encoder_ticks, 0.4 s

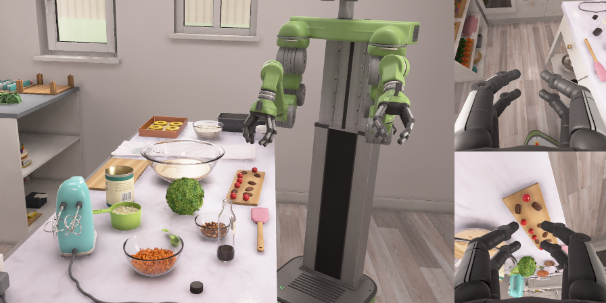R joints -18 -23 79 84 103 161 26, 478 -89 1045, 37 4 -93, -11 99 0, 34, tips 18 -25 146, 18 25 147, -18 25 147, -18 -25 147. L joints 26 -27 84 95 128 137 -142, 474 386 1156, 64 30 -71, 43 -90 0, 31, tips 18 24 147, 18 -23 147, -18 -24 147, -18 23 147. Torso joints 705. Base. Camera 1843 810 1519, -76 -57 -30, -61 79 3
1846,1782,2945,3002,3225,3885,2348,34,18,-25,146,18,25,147,-18,25,147,-18,-25,147,2339,1745,3002,3132,3505,3612,428,31,18,24,147,18,-23,147,-18,-24,147,-18,23,147,705,0,0,2048

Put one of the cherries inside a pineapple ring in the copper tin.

1847,1782,2944,3003,3226,3884,2348,34,18,-25,146,18,25,147,-18,25,147,-18,-25,147,2338,1745,3003,3132,3503,3612,428,31,18,24,147,18,-23,147,-18,-24,147,-18,24,147,705,0,-1,2057
